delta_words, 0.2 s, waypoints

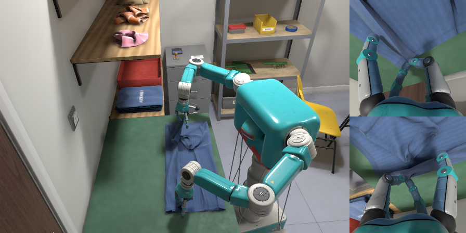R -1 961 1228, -11 99 -1, -90 -10 -43, 0, tips 0 -10 121, 75 0 122, 0 2 123, -76 0 122. L -17 1054 728, -23 97 -1, 97 23 9, 0, tips 0 12 121, 76 0 122, 0 -1 123, -75 0 122. Base. Camera 1112, -3 61 79, 100 4 0

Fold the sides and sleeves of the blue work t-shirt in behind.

R right 17 down 17 near 1 ccw 5t500521486i501500500m500468468r501500500 L right 6 down 5 near 1 tipleft 2t500480486i500500500m500532469r500500499 B500500500
